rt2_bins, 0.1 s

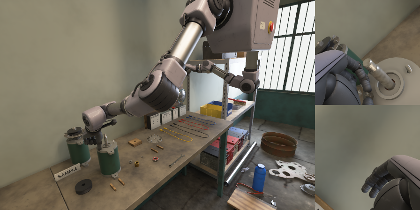R 544 -221 428, 71 29 -65, 60 24 76, 36, tips 15 22 124, 23 73 126, 5 73 125, -11 40 66, -27 38 59. L 400 551 152, -2 0 -100, -100 8 2, 1, tips 15 -34 108, 22 -56 109, 5 -43 70, -11 -40 62, -27 -38 56. Base. Camera -305 738 556, 74 -61 -29, -65 -76 -6

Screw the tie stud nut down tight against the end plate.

0 128 128 128 128 128 128 159 128 128 128 128 128 128 128 128 128 128 128 128 128 128 128 128 128 128 128 128 159 246 128 128 128 128 128 128 128 128 128 128 128 128 128 128 128 128 128 128
